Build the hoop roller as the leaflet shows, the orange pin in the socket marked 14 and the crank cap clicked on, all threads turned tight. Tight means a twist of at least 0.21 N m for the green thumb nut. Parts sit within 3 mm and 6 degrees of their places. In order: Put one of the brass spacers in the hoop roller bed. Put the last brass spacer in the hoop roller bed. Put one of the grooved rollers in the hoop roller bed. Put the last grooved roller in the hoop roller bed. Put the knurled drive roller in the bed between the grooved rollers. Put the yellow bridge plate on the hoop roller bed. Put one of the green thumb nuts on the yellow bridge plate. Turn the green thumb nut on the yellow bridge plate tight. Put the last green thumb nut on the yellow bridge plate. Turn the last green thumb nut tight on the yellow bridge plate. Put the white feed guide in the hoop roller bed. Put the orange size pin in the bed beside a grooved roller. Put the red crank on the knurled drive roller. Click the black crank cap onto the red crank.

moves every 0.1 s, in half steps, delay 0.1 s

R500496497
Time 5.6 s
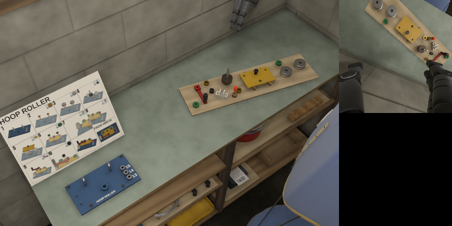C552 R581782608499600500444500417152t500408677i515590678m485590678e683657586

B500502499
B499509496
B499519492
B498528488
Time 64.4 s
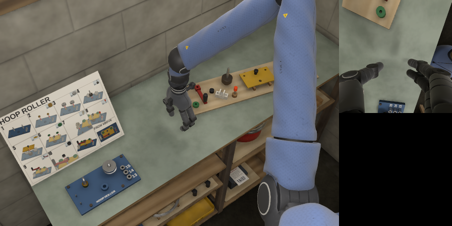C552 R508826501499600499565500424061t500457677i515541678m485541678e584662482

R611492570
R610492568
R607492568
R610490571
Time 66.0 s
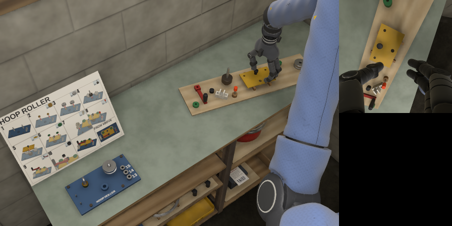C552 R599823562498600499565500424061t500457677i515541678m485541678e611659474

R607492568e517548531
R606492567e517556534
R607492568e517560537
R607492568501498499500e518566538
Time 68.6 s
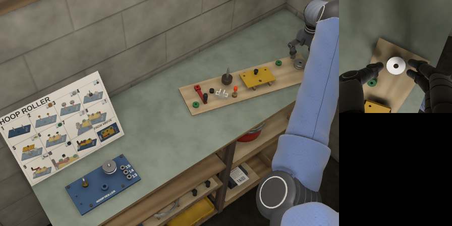C552 R650844596498600499566500425061t500457677i515541678m485541678e625698492

R500512497501498499500
hold
hold
hold
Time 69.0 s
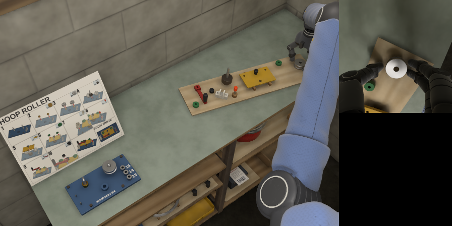C552 R650846596499600499567500426061t500457677i515541678m485541678e625700493

Rt500504500i500496500m500496500
Rt500505500i500495500m500495500
Rt500505500
Rt500505500i500495500m500495500
Rt500505500i500495500m500495500
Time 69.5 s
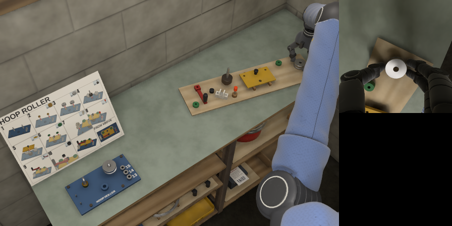C552 R650846596499600499567500425053t500462677i515537678m485539678e625700494

Rt500505500i500495500m500495500
Rt500499500i500500501m500495500
Rt500499500m500495500
Rt500503500i500498500m500499500
Rt500509498i500495499m500495499
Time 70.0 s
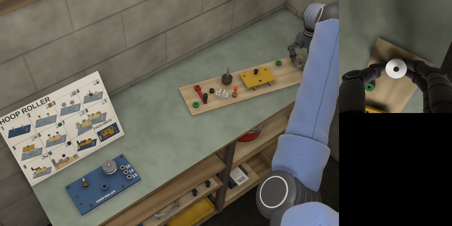C552 R650846596499600499567500426047t500465677i515534678m485535678e625700493

Rt500513497i500491498m500491498
Rt500514496i500489497m500490497
R497496497i500488497m500489497
R497478497
R494452494m500490498
R484412487
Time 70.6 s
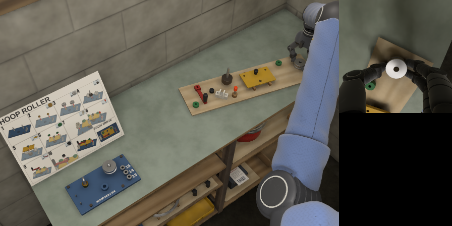C552 R650845596499600499567500426045t500466677i515533678m485534678e625699493

R466384474
R439392456
R414418442
R394456430e477438472
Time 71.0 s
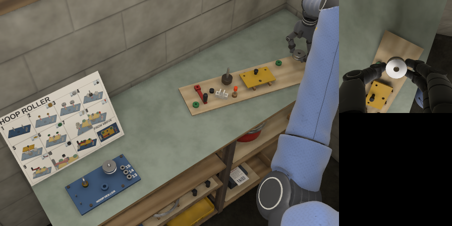C552 R641825589499600500567501425045t500466677i515533678m485534678e621681486

R387480426
R386494425
R387494426
R384494423
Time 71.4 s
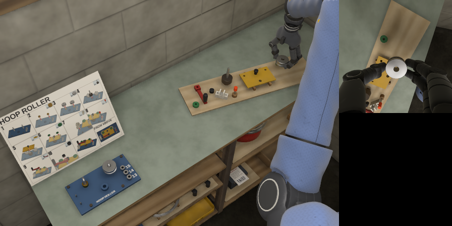C552 R618821574500600500567501426045t500466677i515533678m485534678e617666478

R384494423
R384496423
R387496423
R384498423e483490497
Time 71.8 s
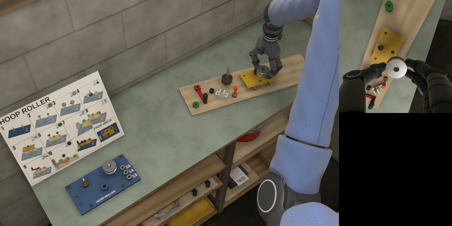C552 R595821559500600500567500426045t500466677i515533678m485534678e612657473

R387496426
R386496425
R386496422
R386496422
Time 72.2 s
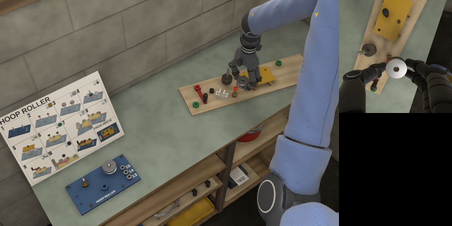C552 R571821543500600500567500426045t500466677i515533678m485534678e608653470

R387494423
R386494425
R389496425
R387496423
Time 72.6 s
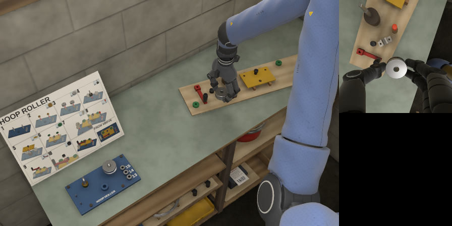C552 R547820527500600500567500426045t500466677i515533678m485534678e602651470

R387496423
R387496423
R387496423
R387496423
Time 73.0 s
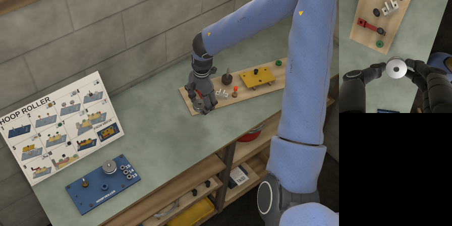C552 R524820512500600500567500426045t500466677i515533678m485534678e594652473

R387494423
R390496423
R389494422
R390496423
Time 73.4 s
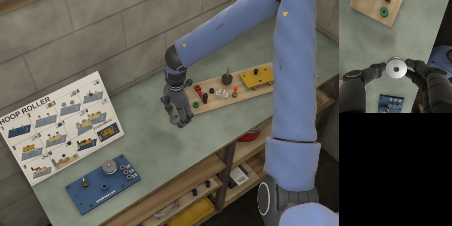C552 R500820496500600500567500425045t500466677i515533678m485534678e582656478

R387494423e416534524
R389496422e409532517
R390496423e408530512
R391494425e407530508
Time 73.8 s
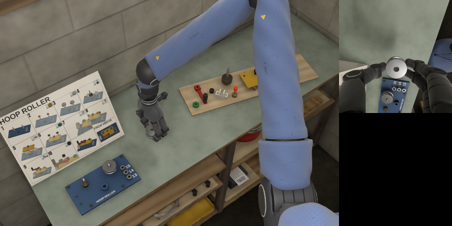C552 R477820480500600500567500425045t500466677i515533678m485534678e564662482

R393494426e419556524
R403496430e439588544
R415496440e447598546
R418494443e432564520
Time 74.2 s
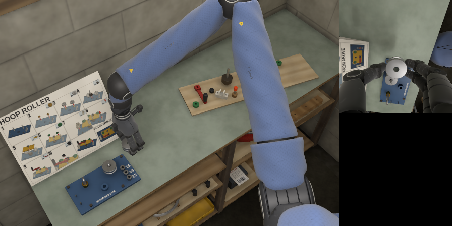C552 R455820466500600500567500425045t500466677i515533678m485534678e547672486

R418494440e411522484
R415492437e405496464
R411494436e404490454
R404496435
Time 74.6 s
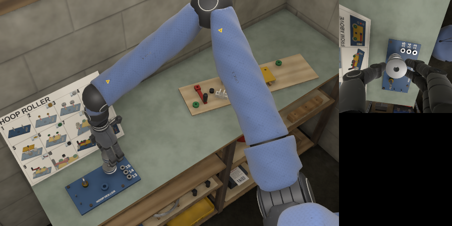C552 R437820454500600500566500425045t500466677i515533678m485534678e530678484

R403500433499498501500
R407504435
R432510452
R466518474
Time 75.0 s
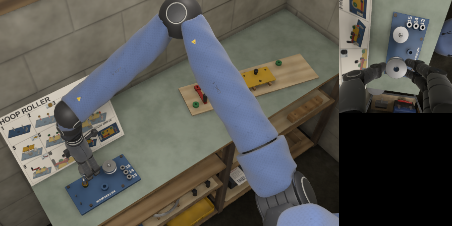C552 R418821441501600500567500426044t500466677i515533678m485534678e508676471

R492516491
hold
hold
hold
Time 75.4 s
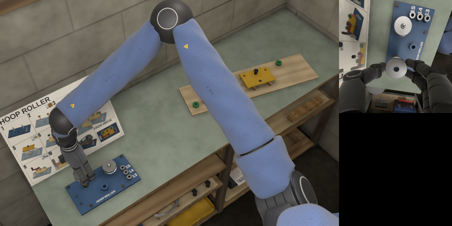C552 R415824439500600500567500426045t500466677i515533678m485534678e503677469

hold
hold
hold
R506494500
hold
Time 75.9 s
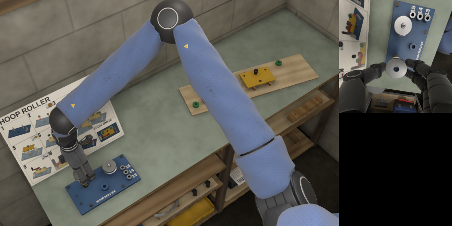C552 R415824439500600500567500426045t500466677i515533678m485534678e503677469

hold
hold
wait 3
R504502499
R504510499
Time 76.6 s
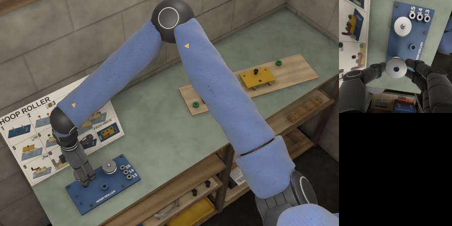C552 R415824439499600500567500426044t500466677i515533678m485534678e503677469

R501516499499500499500
R500518497
R501520499
R501520499
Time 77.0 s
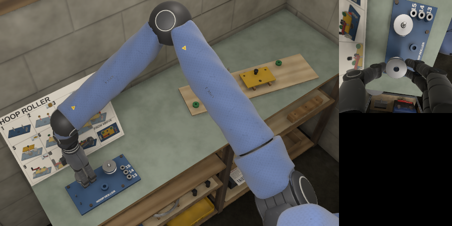C552 R415829439500600499567499426045t500466677i515533678m485534678e502679469

R501518499
R503518497
R501522499
R501524499
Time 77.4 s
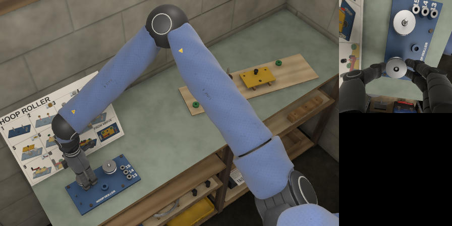C552 R415834439500600499567499426044t500466677i515533678m485534678e499682469

R501522499
R504514499
R503504497
hold
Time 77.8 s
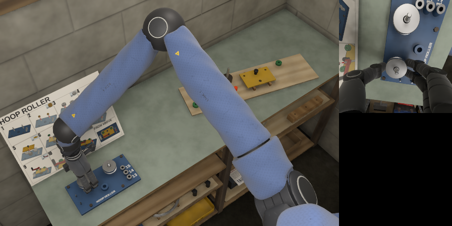C552 R415839439500600499567499426044t500466677i515533678m485534678e497685470

R501494499
hold
R501496499t500510497i500492498m500492498
Rt500503499i500497499m500497499
R501494499t500499500i500501500m500501500
R501492499t500498500i500502500m500502500
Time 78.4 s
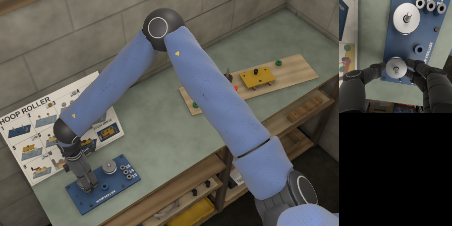C552 R415840439500600499567499426046t500465676i515534678m485534678e497685470

R501488499t500497500i500503500m500503500
R504476499t500496500i500504500m500504500
R510462504
R535444521t500497500
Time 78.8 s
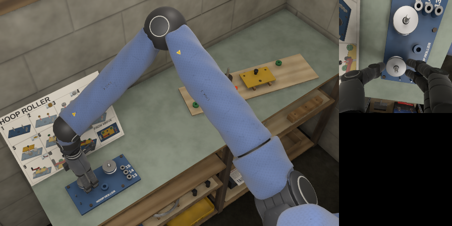C552 R415836439500600499567499426053t500462677i515538678m485538678e498684470

R565438540500502500500
R592454556500504500500
R604474565501506499500
R603488564
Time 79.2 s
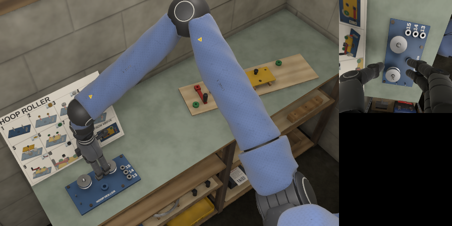C552 R430827449499600499566500425057t500460677i515539678m485539678e514679478

R593490557501504499500
R586490553
R585490551500504497500e582508531
R583490550e564468502
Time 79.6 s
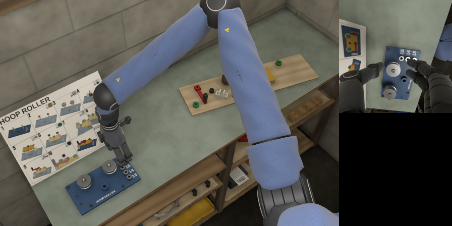C552 R450825462499600498563500423057t500460677i515539678m485539678e542683491

R583490553503504497500e548426472
R587486557e555430471
R593486563501504499500e574460489
R596488568500504500500e588480500
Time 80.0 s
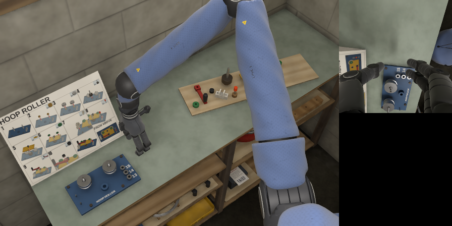C552 R468823474500600499562500421057t500460677i515539678m485539678e556670486

R596488571500504500500e582480498
R599486574501504499500e578476490
R599484577501504499500e574474486
R600486581501506499500e568476483
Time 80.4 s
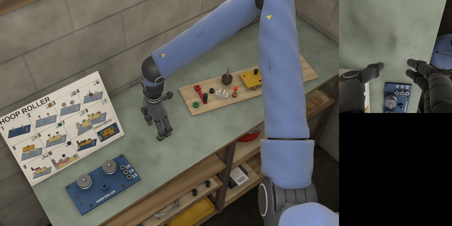C552 R486822488499600499560500420057t500460677i515539678m485539678e570666485

R600486584
R599486585501504499500
R596486588501504499500
R592486589501506499500
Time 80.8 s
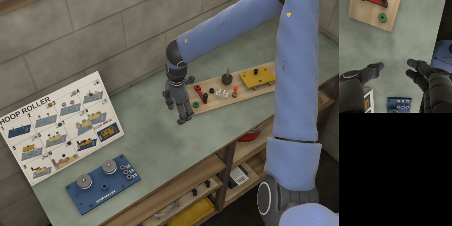C552 R506820506499600499557500418057t500460677i515539678m485539678e585660481

R590486591
R589486592500504500500
R589486595500504500500
R584486597503504500500
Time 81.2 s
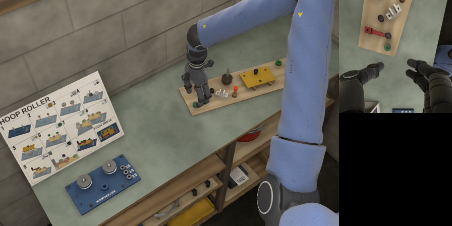C552 R525818525499600498554499416057t500460677i515539678m485539678e595657477

R584486599503504500500
R584486597501506499500
R584486597
R584486599503504500500
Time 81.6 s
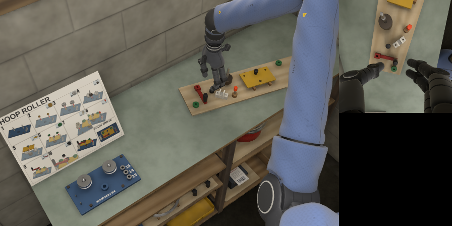C552 R542816546499600498552499414057t500460677i515539678m485539678e599658477

R582488597503504500500
R576494588503504500500
R565502574501504499500
R539514545
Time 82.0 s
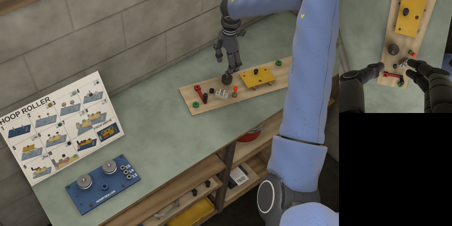C552 R558815565499600499549499413057t500460677i515539678m485539678e601661479

R514522517
R501516499
hold
hold
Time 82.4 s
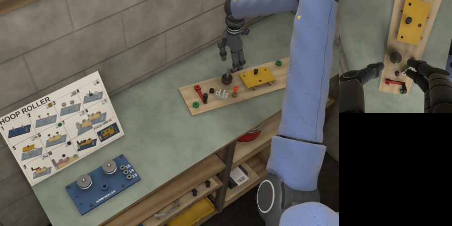C552 R562819570499600499549499413057t500460677i515539678m485539678e600665482

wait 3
R499498499
hold
hold
R500502497
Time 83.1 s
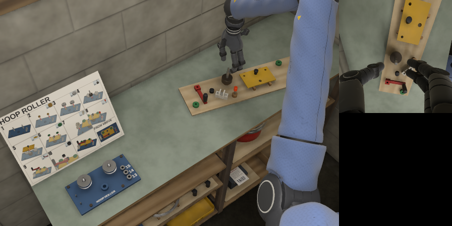C552 R561819570499600499549499413057t500460677i515539678m485539678e600665482

R500526497
R500554497
R500582497
R501594499
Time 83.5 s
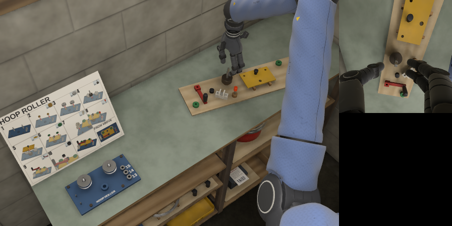C552 R561825569499600499549499413057t500460677i515539678m485539678e600668485

R501576499
R501544499
R500514497
hold
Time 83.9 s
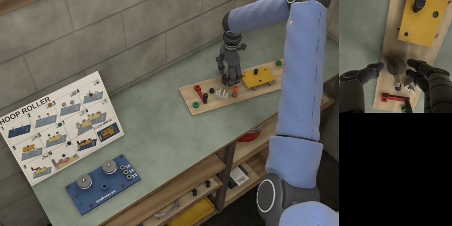C552 R561841569499600498549499413057t500460677i515539678m485539678e599678491

hold
hold
Rt500504500i500496500m500496500
Rt500505500i500495500m500495500
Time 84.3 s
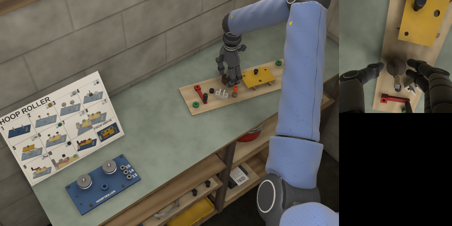C552 R561841569499600499549499413057t500460677i515539678m485539678e598678491

Rt500505500i500495500m500495500
Rt500505500i500495500m500495500
Rt500505500i500495500m500495500
Rt500505500i500495500m500495500
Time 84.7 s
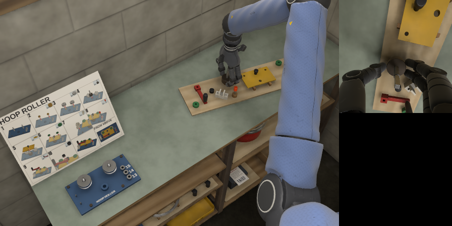C552 R561841569499600499549499413044t500466677i515533678m485533678e598678491

Rt500501500i500501500m500495500
Rt500505499i500496499m500497499
Rt500510497i500492498m500494498
Rt500514496i500488497m500490497
R501494499
R500478497t500514496i500488497m500490497
R499454496
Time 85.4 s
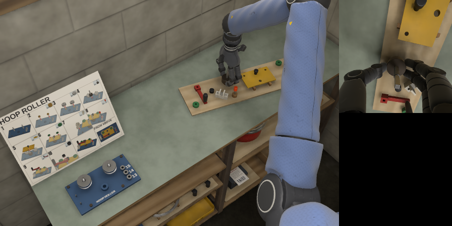C552 R561841569499600499549499413039t500469676i515532678m485530678e598678491

R492414489
R480388474500498500500
R456394450500496500500
R434422430500496500500
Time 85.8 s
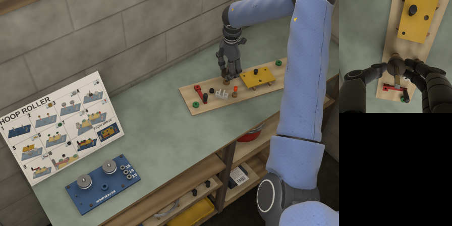C552 R559827567499600499549500413039t500469676i515532678m485530678e600668485

R418460415499496499500
R411486408497496500500
R408500402497494500500
R411500405499494501500
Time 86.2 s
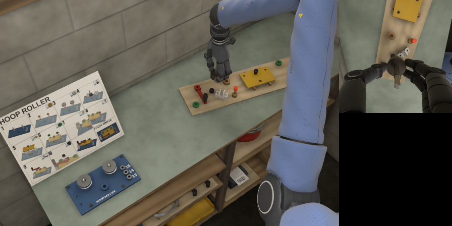C552 R541817549500600500552500415039t500469676i515532678m485530678e597658478

R411500402499494501500
R411500402499496501500
R410500403499496501500
R410500403500494500500
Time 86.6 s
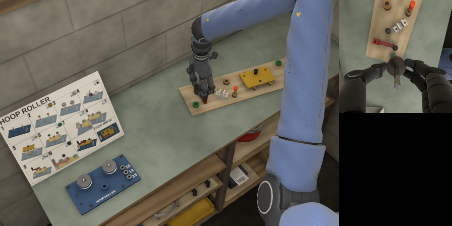C552 R523818529499600500555500417039t500469676i515532678m485530678e592658478

R408502402499494501500
R410502403497494500500
R410500403497494500500
R413500403
